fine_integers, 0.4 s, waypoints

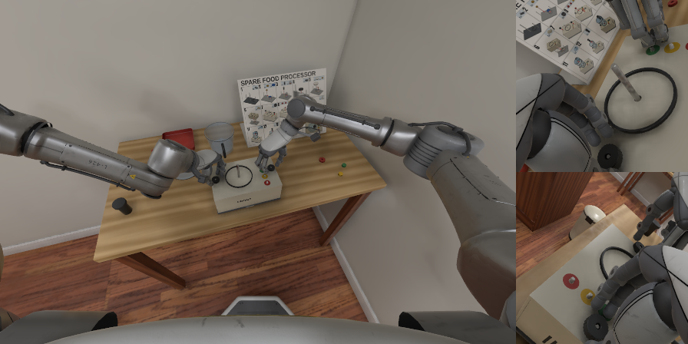R 600 -49 125, 1 0 -100, -42 91 0, 33, tips 15 26 134, 25 75 135, 7 75 135, -11 44 70. L 546 151 128, 0 -1 -100, -89 45 -1, 33, tips 14 -26 134, 25 -75 135, 7 -75 135, -11 -44 70. Base. Head 0 52. Camera 132 1 687, 62 0 -79, 0 -100 0
60031,-4897,12499,-6768,30600,17,3327,1450,2578,13399,2530,7502,13515,689,7548,13510,-1073,4408,6971,54643,15078,12772,16457,-26717,212,3329,1444,-2567,13449,2547,-7518,13511,653,-7514,13533,-1054,-4357,7040,0,0,0,7,9011

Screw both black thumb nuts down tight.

60017,-4825,12143,-19253,24921,148,3354,1401,2525,13458,2531,7505,13514,679,7492,13510,-1067,4308,7071,54674,15172,12233,26260,-17423,81,3323,1407,-2496,13443,2551,-7481,13584,653,-7456,13538,-1056,-4356,7057,-2,4,3,13,9009
